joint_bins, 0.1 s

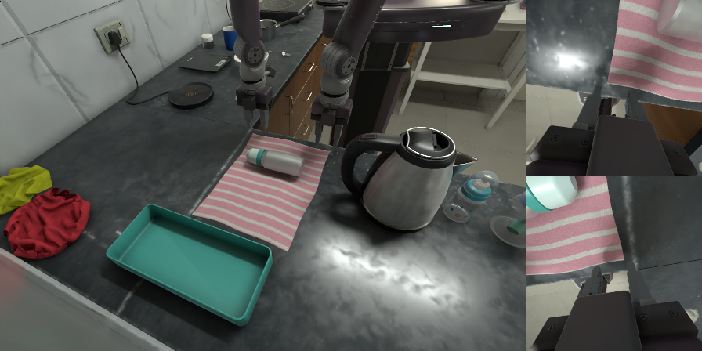R joints 43 40 37 103 12 0 -42, 277 -396 42, 0 0 -100, -23 -97 0, 40. L joints -54 69 2 84 0 26 40, 329 -181 41, -1 1 -100, -24 -97 -1, 40. Torso joints 844. Base. Camera 906 -234 508, -66 -17 -74, -17 98 -7

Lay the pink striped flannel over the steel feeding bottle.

128 128 137 118 127 128 129 108 128 132 128 125 128 127 128 109 128 128 128 128
